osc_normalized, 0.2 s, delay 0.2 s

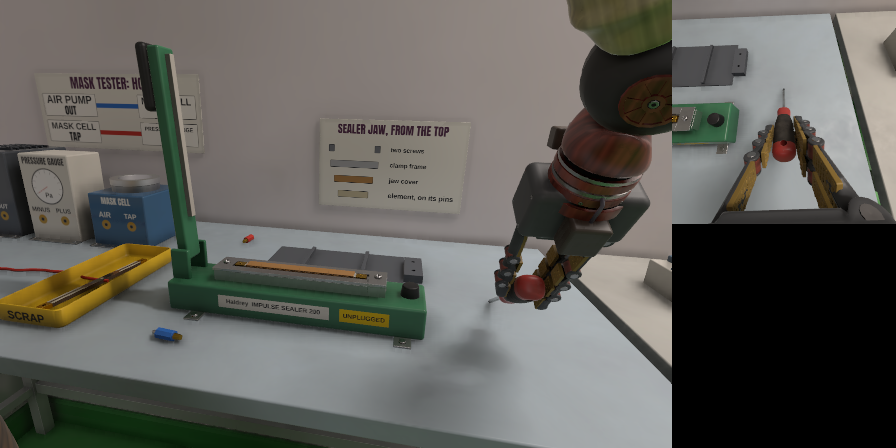R 372 -569 99, 54 -12 -83, -21 -98 0, 32. Base. Camera -34 -313 296, 96 -4 -29, -4 -100 3

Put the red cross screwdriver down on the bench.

[-0.036, 0.010, -0.149, 0.000, 0.000, 0.000, 1.00, 0.000, 0.000, 0.000]
